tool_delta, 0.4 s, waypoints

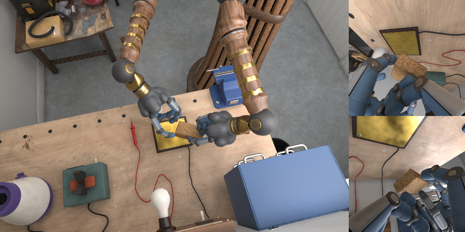R -23 857 310, 59 69 -42, 77 -64 3, 0, tips 0 34 118, 53 0 179, 0 -4 154, -53 0 179. L 69 870 276, -62 77 14, 54 55 -64, 0, tips 0 -32 117, 43 1 187, 0 7 152, -39 1 186. Camera 1047, -3 93 37, 100 3 0

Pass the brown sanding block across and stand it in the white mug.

R502500526501499501500t500500504i500500500m500494495r500500500 L500500500500500500501t500499502i494500498m500507494r507500498
